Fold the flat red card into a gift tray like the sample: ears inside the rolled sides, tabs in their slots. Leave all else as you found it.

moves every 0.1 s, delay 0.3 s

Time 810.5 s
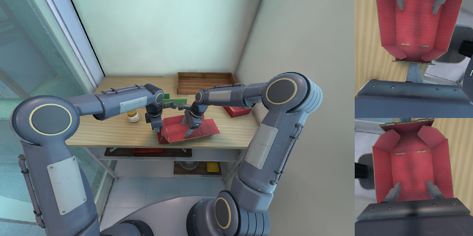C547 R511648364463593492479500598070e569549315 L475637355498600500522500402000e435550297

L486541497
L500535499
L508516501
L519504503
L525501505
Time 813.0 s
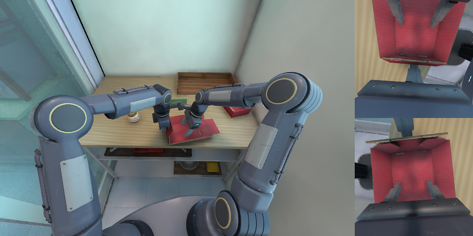C547 R511648364463593492479500598070e569549315 L484640357498600500522500402000e440552300

L470498493
L458489490
R500509498500500500487 L460478490500500500515
R502499498 L473465493500500499500
R504488498500500499462 L495458498500500498535
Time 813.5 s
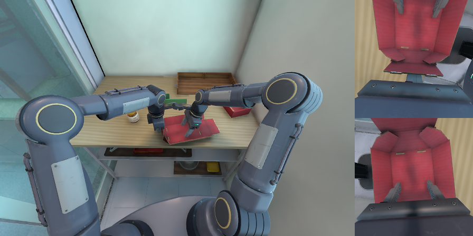C547 R511648364463593492479500598070e569549315 L477639355498600500522500402000e436551298

R509475500500501498500 L522463504501500494500
R511468503500503498460 L542478508502500491533
R514471512499507496463 L552500510502500489500
R515478522498511494470 L553517511503500488521
R516485530497513492500 L548531510503500488500
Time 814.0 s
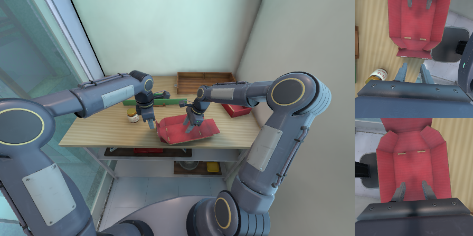C547 R514641363465593492480501598037e569547312 L474622354504600501522500402042e430545289

R518494534497513492500 L540539508503500490500
R519499539498514493500 L529547505502500494500
R521500542498514494500 L518548503
R521500539498513494500 L509538501500500499500
R521503533499513493500 L503525500
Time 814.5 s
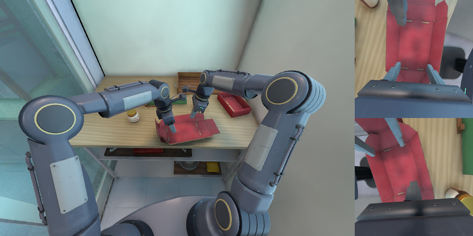C547 R522634377474596494500506600000e567547312 L497635359522597505522500402070e436551298

R519517522500513493500 L499514500
R518530511500513493500 L498510499
R516525489499512495500 L498510499
R512509469499510498500
R508497458499509500500
